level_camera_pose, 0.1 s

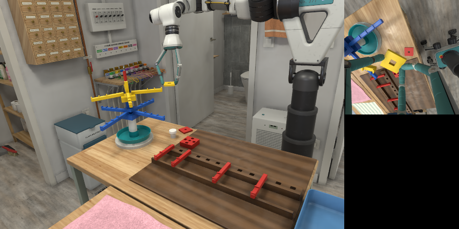R -8 262 1027, -2 97 -22, 100 1 -2, 28, tips 0 -52 198, 3 3 198, -3 3 199. Base. Camera 1339, -3 38 93, 100 7 0
R498565507498597478600501498028t500500500i500500500m500500500 B500500500

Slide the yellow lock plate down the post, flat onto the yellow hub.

R489549502501597478600500506047t500529496i469481483m533480480
